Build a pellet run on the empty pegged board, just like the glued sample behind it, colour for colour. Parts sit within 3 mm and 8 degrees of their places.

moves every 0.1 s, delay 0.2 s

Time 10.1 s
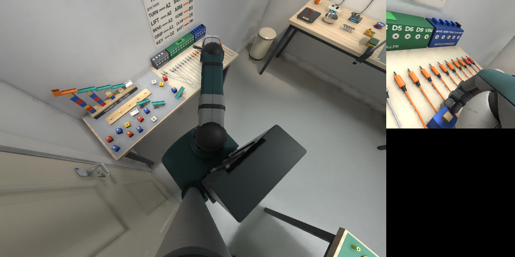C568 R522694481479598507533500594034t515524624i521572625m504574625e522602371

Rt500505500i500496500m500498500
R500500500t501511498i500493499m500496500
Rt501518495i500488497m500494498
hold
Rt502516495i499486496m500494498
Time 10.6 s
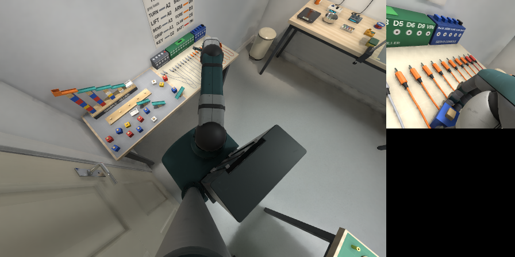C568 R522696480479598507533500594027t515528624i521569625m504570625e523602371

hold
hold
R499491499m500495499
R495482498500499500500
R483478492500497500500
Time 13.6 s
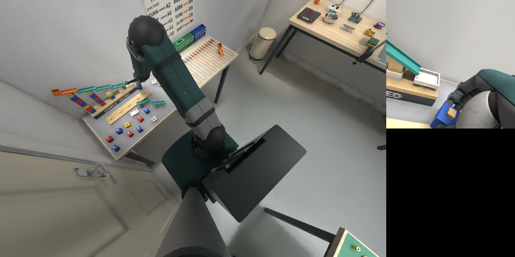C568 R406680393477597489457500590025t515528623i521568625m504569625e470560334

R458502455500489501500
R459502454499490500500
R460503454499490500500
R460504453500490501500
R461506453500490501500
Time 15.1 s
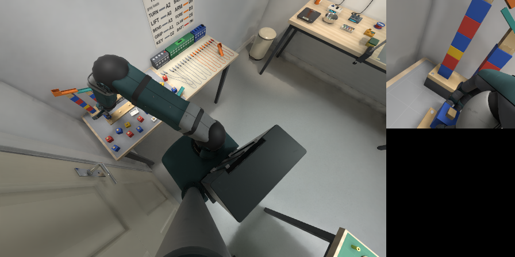C568 R364686345482596481426500568025t515528623i521568625m504569625e450569316

R500510500
R500509500
R500507500
R500507500
R500507500
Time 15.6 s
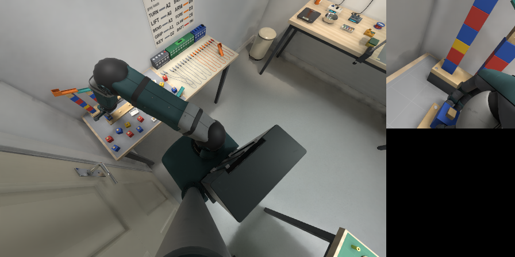C568 R364691344484597480426501567025t515528623i521568625m504569625e448573316

R500506500
R500503500
hold
hold
R500500500
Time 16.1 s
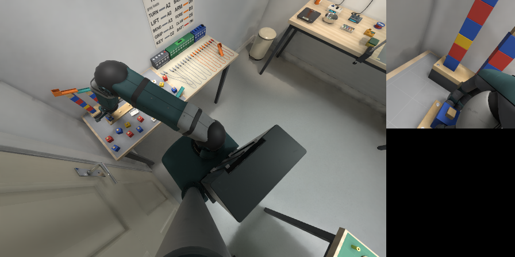C568 R364693344483597480426501567025t515528623i521568625m504568625e447574317

hold
hold
hold
R500500500
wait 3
Rt502512497i500491498m500497499
R500502500t500503500i500497500m500499500
R500503500t500499500i500501500m500501500
Rt500498500i500503500m500503500
hold
Ri500501500
R501498500t500493500i500506500m500505500
R500492500t500492500m500506500
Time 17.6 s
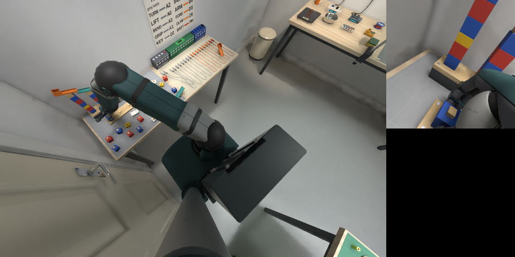C568 R364694344484597480426501567030t515526624i521571625m504571625e447575317

R500484500t500492500
R501480499i500502500
R501479496499501501500i500501500
R500477486497503504500t500499501m500500501
R501477478495504505500t500499501
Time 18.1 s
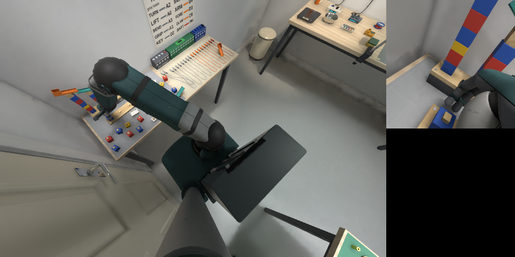C568 R364687344483597480426501567044t515518624i521576625m504577625e450569315

R501484476496502504500
R501492479498500502500
R500498487499500501500
hold
hold
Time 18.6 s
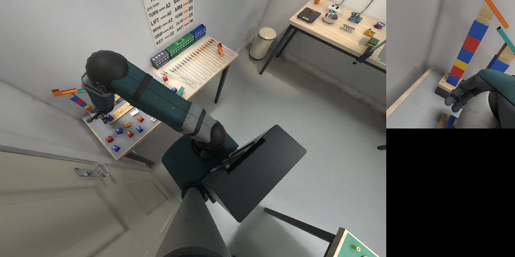C568 R364678334476594476428500570046t515516625i521577625m504577626e453562310

hold
B495500503
R500500500500500500500 B482500511
B469499520
B463499524
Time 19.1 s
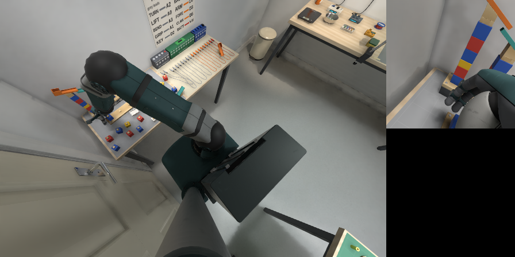C569 R365679332476594475428500570046t515516625i521577625m504577626e453562309

R501499499 B469499519
B484500510
hold
hold
hold
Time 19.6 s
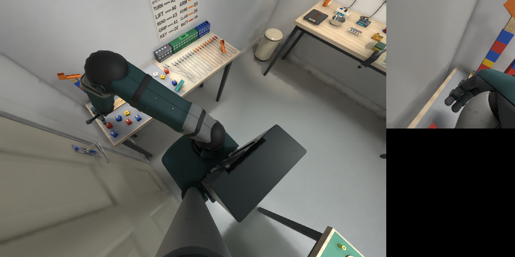C568 R364678333476594475428500570046t515516625i521577625m504577626e453562310

hold
hold
hold
R500509499t500502499i500499500m500499499
R499519497t501509499i500495500m500497499
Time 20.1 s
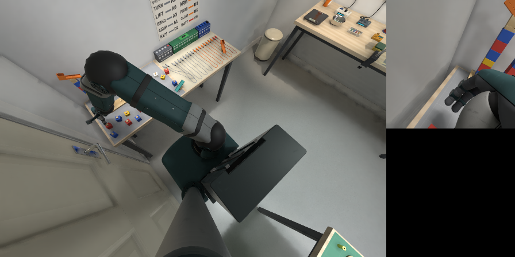C568 R364678333476594475428500570046t515516625i521577625m504577626e453562310

R498526497500499500500t500504500i500498500m500498500
R499526497t500510499i500494500m500496500
R500523498t499498500i500501500m500499500
R500518500t499500500i500497500m500497500
R500514501t500502500i500498500
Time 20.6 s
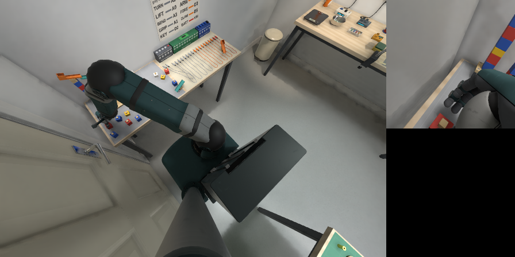C568 R364691332476594475428500569033t515525624i521572625m504573625e447570311

R501511500501499499500t500500501i500498500m500498500
R500506499505493496500t501506499i500496499m500498499
R498502499509487493500t500498500i499500500m500499500
R498500499509486493500i500501500
R499500499508488495500t500498501m500496501
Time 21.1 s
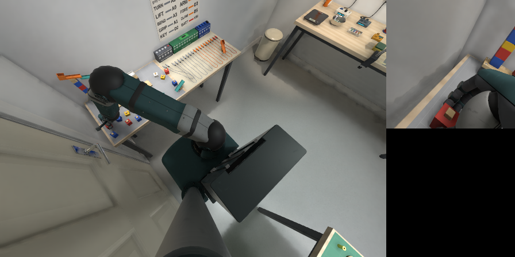C568 R364696331482596478423500563030t515525624i521570625m504571625e445574311

R500499499505493497500t500499500
Rt500499500i500501500m500495500
R500500500t501508499i500495500m500499499
Rt500505500i500496500m500499500
Rt500501500m500499500
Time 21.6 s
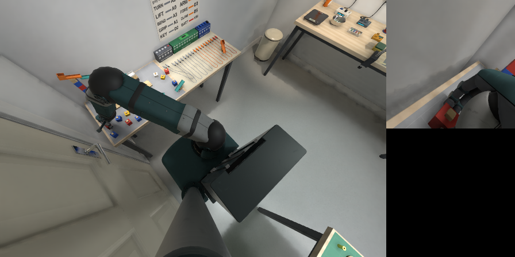C568 R364696331491599486414500551030t515524624i521571625m504566625e445574311

Rt500503499m500497499
Rt501511497i499493498m500495498
Rt502519495i499489497m500494498
hold
Rt501518495i500489497m501493498
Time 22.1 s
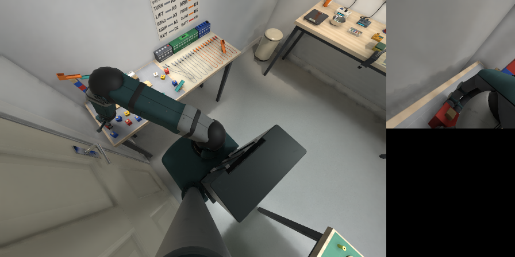C568 R364696331491599485414500552026t515526624i521568625m504566625e445574311

Rt501518495
hold
hold
R500491501
R499481503
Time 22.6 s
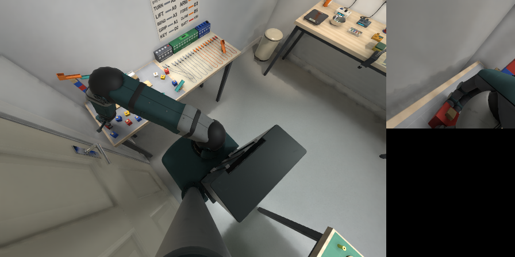C568 R364696331491599485414500552025t515527624i521568625m505566625e445574311

R498474512500501500500
R496471525501503500500
R494473538502503499500
R493476548502504499500
R494483554502505499500
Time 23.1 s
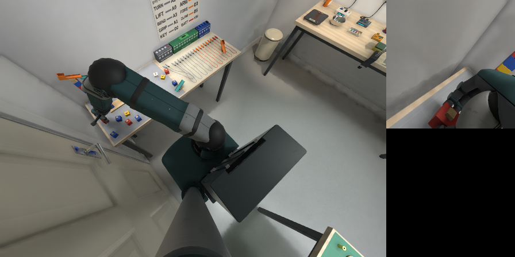C568 R362683342491599487416499554025t515527624i521568625m505566625e450568314

R497490554502505500500
R499497545502504500500
R500502533501504500500
R501503518
hold
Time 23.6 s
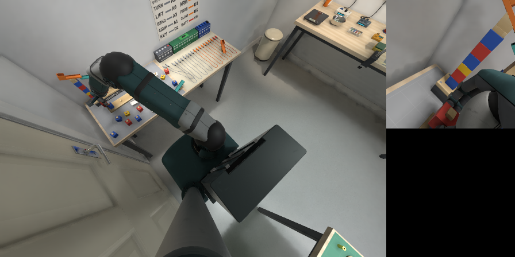C568 R360678365491599491421498561025t515527624i521568625m505566625e451572322

hold
R500499501
hold
R500501501
R501505501500501500500
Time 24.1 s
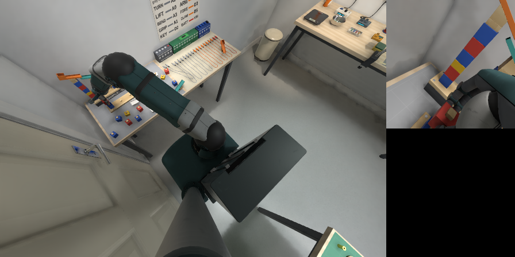C568 R360679368491599491421498562025t515527624i521568625m505566625e451574324

R501509501499502500500
R500510501
R500509501
R500508500
R500506500
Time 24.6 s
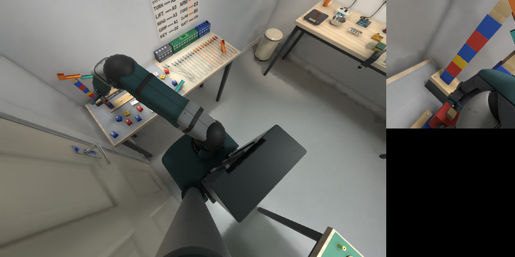C568 R360683368491599490422499563025t515527624i521568625m505566625e450577325

R500506500
R500506500
R500504500t503518495
hold
hold
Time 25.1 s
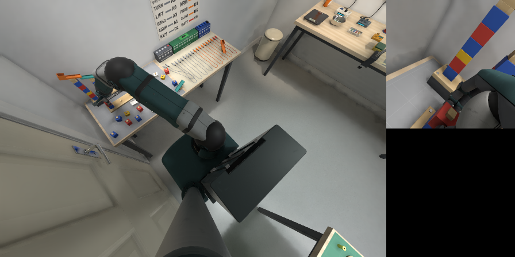C568 R360686368490599490422499563025t515527624i521568625m505566625e449579325

R500501500500500500500t501509498i500495499m500496499
Rt499500500i500500501m500500501
Rt500498500i500502500m500502500
Rt500497500i500503500m500503500
hold
hold
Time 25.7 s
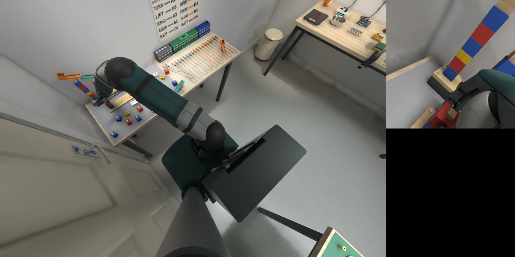C568 R360686368490599490422499563030t515524624i521570625m505567626e449579325

Ri500499500m500503500
Rt500499500i499500500
R500496500t500490500i500509500m500511500
R500488500
R502481501i500508500
R504478501
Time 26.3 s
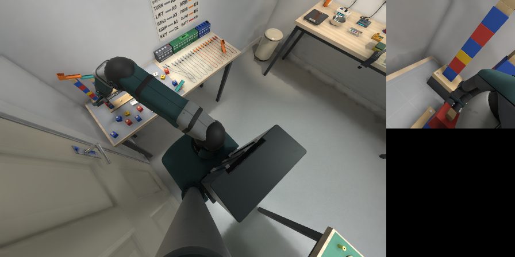C568 R360684368490599490422499563046t515517624i521577625m504577626e450577325

R513481504500501500500
R527488509501503501500
R541497512502504502500
R549506512503504502500
R551512511503504501500
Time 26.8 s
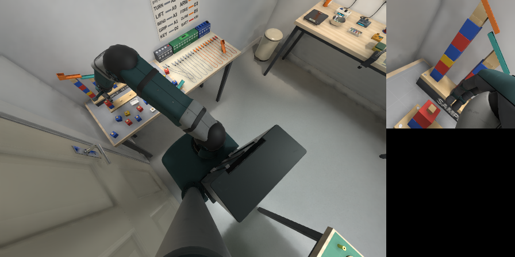C568 R368676371489599492424496565052t515513624i521580625m505580626e454569324

R551515511503504501500
R546515508502504500500
R535512505501504500500
R522508504
hold
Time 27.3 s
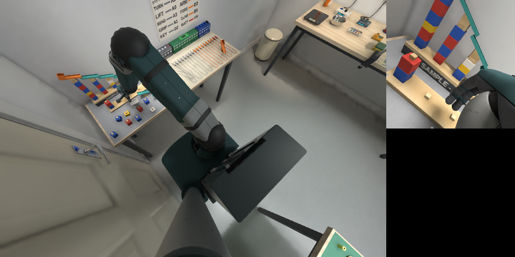C568 R394682376486599498430491571052t515513624i521580625m505580626e463561328

R503501501
hold
hold
hold
R500509501500500500500t500501500i500499500m500499499
R501518501
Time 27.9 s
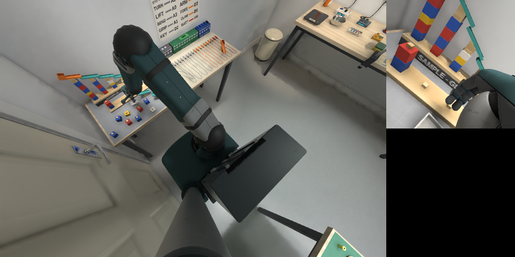C568 R398684377486599499431491572052t515513624i521580625m505580626e465560330

R501521501m500499500
R500519501t500504500i500496500m500497500
R500516500t500505500i500497500m500499500
R500512500501499500500t500503500i500497500m500497500
R499507500504493496500t500507500i500496500
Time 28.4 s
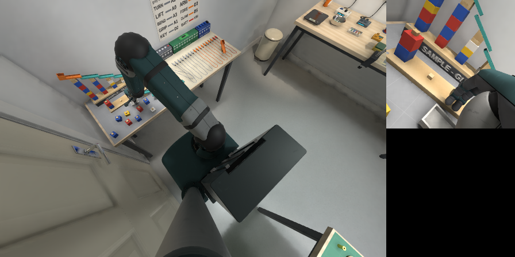C568 R398693377486599499431491572047t515516624i521578625m505578625e462566332

R499503498508487492500t500499500i500499500m500501500
R499501498510485492500t500507500i500495500m500498500
R499501498510486493500t500498500i500501500m499500500
R500501499508488495500
R500501499507491496500t500499500i501500500m500496500
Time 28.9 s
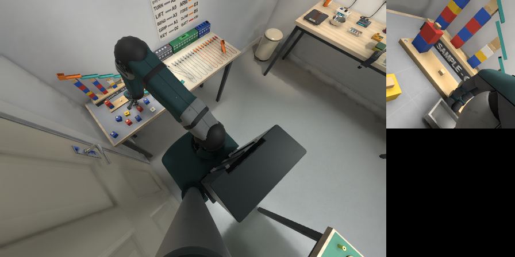C568 R398696377496599511417491554040t515520624i521574625m504576625e460569332

R500501499504495498500
R500500499501498499500t500500501i500499500m500495500
Rt500504500i499497500m500500499
Rt501512498i499492499m500498499
Rt501520496i499488498m500496499
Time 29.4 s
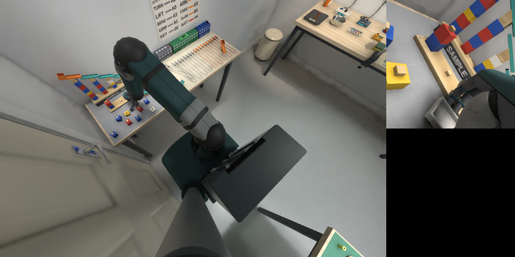C568 R398696377499598517412491546039t515519625i521574625m504572625e459569332

Rt501519495i500487497m500495499
Rt502519496i500486497m500493499
hold
hold
Rt502519495
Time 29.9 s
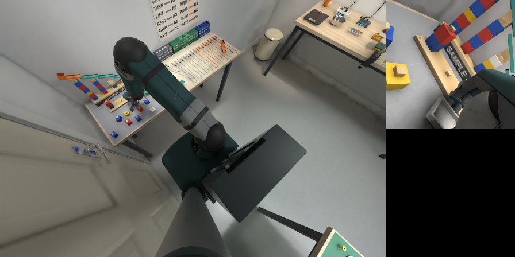C568 R398696377499598517412491546035t515522624i521573625m504571625e459569332

R500498500t502518496i499488497
R500490500t502517496m500495498
R500480501t501516497i499489498
R502467507500501500500
R504459515500503500500
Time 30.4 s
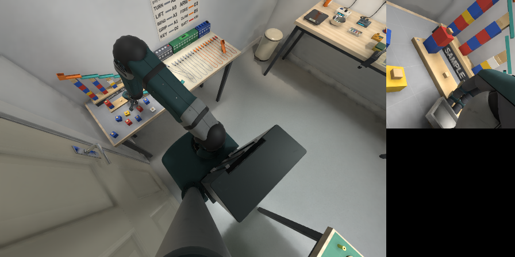C568 R398692377499598517412491546035t515522624i521572625m504571625e461566331

R509461530500505499500
R514469544500507499500i500490498m500496499
R519483553499509499500t502515497
R522496557500509499500i500491498
R525510555500509499500t501514497
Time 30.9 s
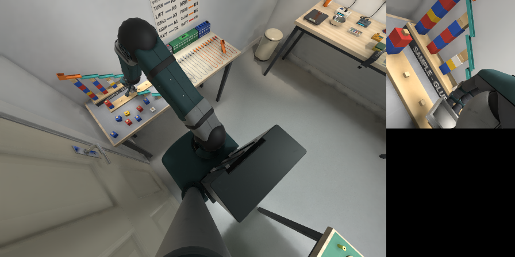C568 R404674395502599517417492556035t515521625i521572625m504571625e470558333

R525520550500508499500
R518527534500505499500t501513497
R510528517500503500500t501514497
R505518506
Rt502516496i500490498
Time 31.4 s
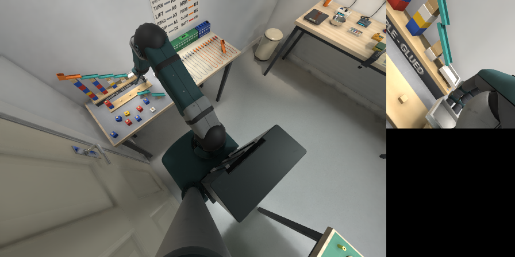C568 R414685416506599515425494565036t515521624i521572625m504571625e472569345

R501500501501500500500t502517496i500489498m500495499
hold
Rt502518496i499488497
hold
R500503499t502517496i499489497
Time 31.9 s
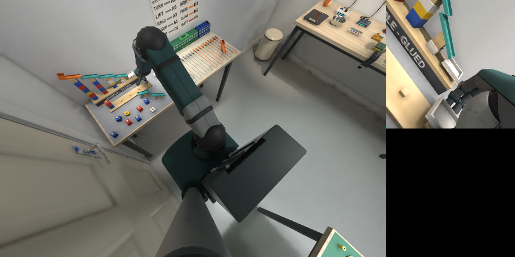C568 R414686417506599516425493566035t515522624i521572625m504571625e472570346

R499508499
R498510499500501501500
R499509500t502519496i500488498
R500508500
R500507500t502520495i500487497m501494498
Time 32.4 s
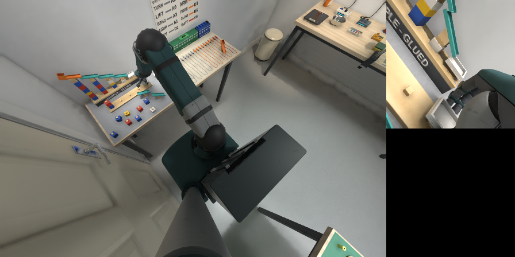C568 R414690417505599516425493566035t515522624i521572625m504571625e471573346

R500507500t502519496
R500506500t501517496i499488497
R500504500t501516497i499489498m500495499
Ri499490498
Rt502516497
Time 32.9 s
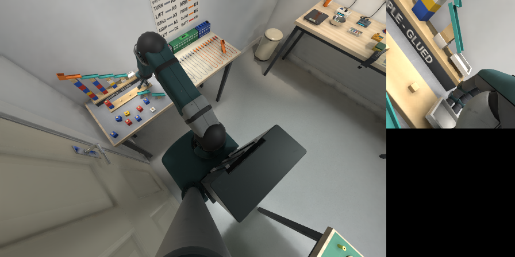C568 R414693417505599516425493566035t515521624i521572625m504571625e470575347

R500502500t502515497
Rt502514497i500490498
Rt501507499i500495499m500498499
Rt500501500i499500500m500500501
Rt500498500i500502500m500502500
Rt500496500i500504500m500504500
Rt500496500i500504500m500504500
Ri500503500m500503500
R500499500i500501500m500502500
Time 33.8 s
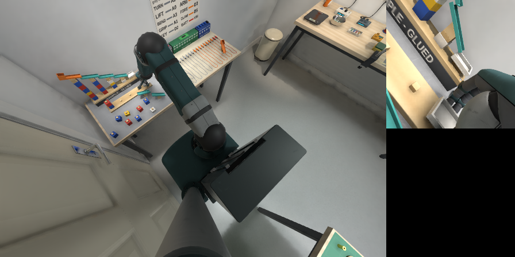C568 R414694416505599516425493566041t515518625i521575625m504574625e470576348

hold
R500495500t501497500i500503500m500504500
R500487500
R499481495499500500500
R496479486499499500500
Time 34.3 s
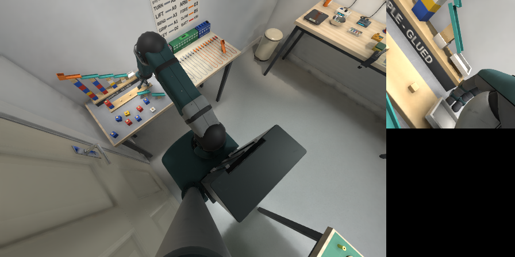C568 R414691417505599516425493566049t515515625i521579625m504579625e471574347

R493482474498498501500
R490485460497498502500
R489489450496498502500
R489493445494499503500
R491496444493501504500
